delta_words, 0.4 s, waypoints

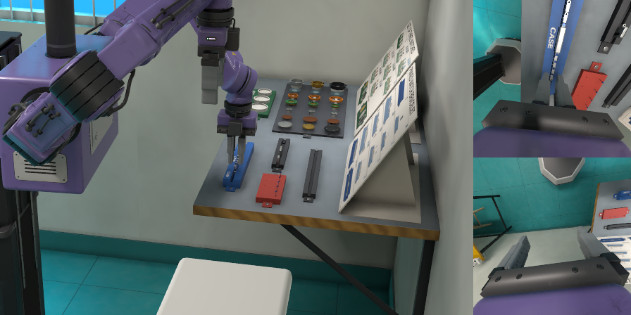R -28 476 1397, 0 100 0, 8 0 100, 94. L 27 809 1830, 0 100 0, 99 0 -14, 14. Base. Camera 868, 1 40 91, 100 -3 0

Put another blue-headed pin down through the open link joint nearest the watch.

R right 0 L right 24 up 10 near 1 ccw 39 B500500500
